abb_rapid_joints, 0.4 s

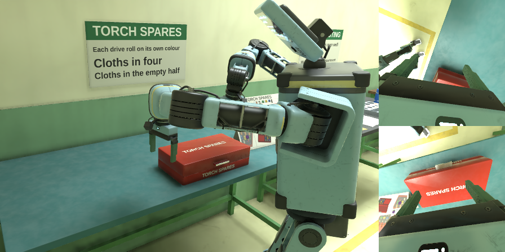R joints 125 31 -108 130 -80 78 -53, 314 -120 258, 13 -7 -99, 55 84 1, 110. L joints 106 32 -105 91 -82 80 124, 484 169 194, 0 1 -100, 92 -40 0, 110. Torso joints 521. Base. Camera 22 1104 665, 34 -88 -32, -93 -37 4
T_ROB_R: MoveAbsJ [124.6,31.4,-108.3,129.8,-80.2,77.7,-53.1], vmax, fine, tool0;
T_ROB_R: g_MoveTo 109.9;
T_ROB_L: MoveAbsJ [106.0,32.4,-105.4,91.4,-82.5,80.0,123.5], vmax, fine, tool0;
T_ROB_L: g_MoveTo 109.6;
Set_torso [520.9];
Set_base [0.0,0.0,0.0];

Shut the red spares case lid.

Stop;
